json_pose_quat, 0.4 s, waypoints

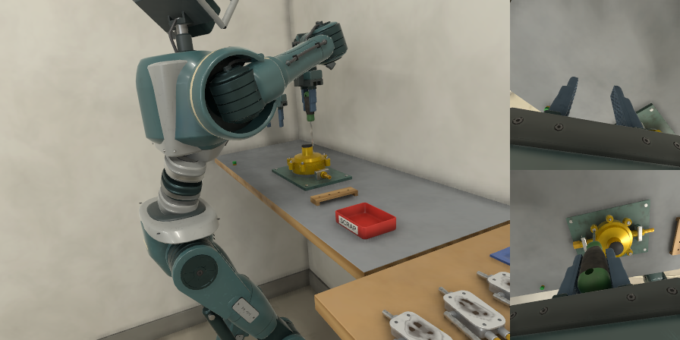R 465 121 221, -2 -2 -100, -8 -100 2, 32. L 483 402 135, 0 0 -100, 50 -87 0, 50. Base. Camera -234 -866 380, 41 87 -29, 88 -46 -11
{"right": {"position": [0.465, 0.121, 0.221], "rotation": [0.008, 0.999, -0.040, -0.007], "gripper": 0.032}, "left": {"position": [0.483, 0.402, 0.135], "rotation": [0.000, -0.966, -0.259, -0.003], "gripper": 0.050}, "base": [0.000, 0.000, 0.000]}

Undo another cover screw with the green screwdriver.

{"right": {"rotation": [0.001, 0.871, -0.491, -0.008], "gripper": 0.000}}
